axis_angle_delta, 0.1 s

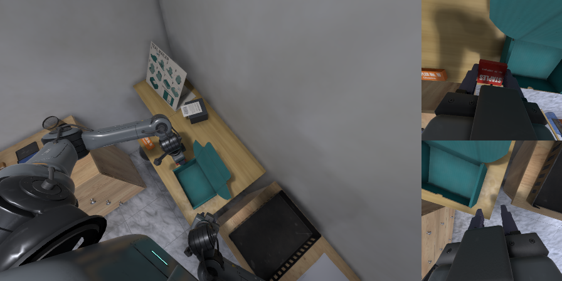R 167 23 152, 22 8 -97, 15 -99 -5, 40. L 315 304 114, 1 1 -100, -40 -92 -1, 57. Base. Head 35 68. Camera 207 33 940, 31 22 -93, 57 -82 0

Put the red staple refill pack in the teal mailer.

right position: 0.0 0.0 0.0
left position: -2.0 -4.9 -0.1; rotation: -0.58 0.77 -0.28 0.4; gripper: 5.4
base: 0.0 0.0 0.0
head: -0.1 0.0
